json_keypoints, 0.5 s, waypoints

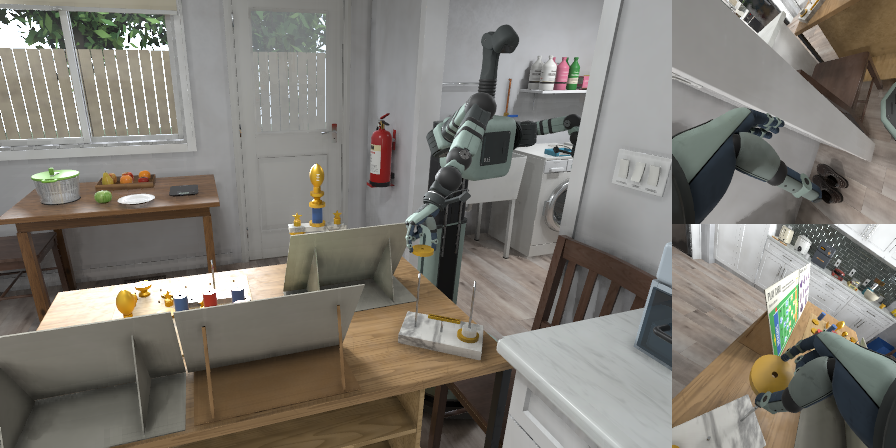R 485 -623 1061, 34 -10 -93, -25 -97 1, 34, tips 13 6 105, 13 68 105, 5 37 53, -8 35 47. L 217 401 1048, 0 1 -100, -77 64 0, 81, tips 13 10 103, 18 -89 104, 3 -90 105, -11 -90 102. Base. Camera 1298 -1314 1507, -83 44 -34, 47 88 1
{"right": {"points": [443.7, -610.6, 1173.5, 491.1, -596.5, 1060.9, 477.9, -648.7, 1061.6], "thumb": [12.8, 6.4, 104.7], "index": [13.0, 68.5, 105.2], "middle": [5.3, 37.3, 52.9], "ring": [-8.3, 35.4, 47.0]}, "left": {"points": [216.5, 399.9, 1167.7, 178.2, 433.0, 1047.9, 255.8, 368.9, 1047.6], "thumb": [12.6, 10.3, 103.3], "index": [17.7, -89.0, 104.3], "middle": [3.4, -89.5, 105.3], "ring": [-10.5, -90.1, 102.1]}, "base": [0.0, 0.0, 0.000]}

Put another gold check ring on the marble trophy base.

{"right": {"points": [435.9, -598.1, 1120.2, 481.5, -595.8, 1007.6, 468.7, -632.0, 1008.2], "thumb": [13.6, 19.9, 103.7], "index": [13.9, 55.7, 103.6], "middle": [5.3, 36.8, 53.6]}, "left": {"points": [216.3, 399.2, 1168.0, 178.1, 432.3, 1048.1, 255.7, 368.2, 1047.9]}, "base": [0.0, -0.1, 0.000]}
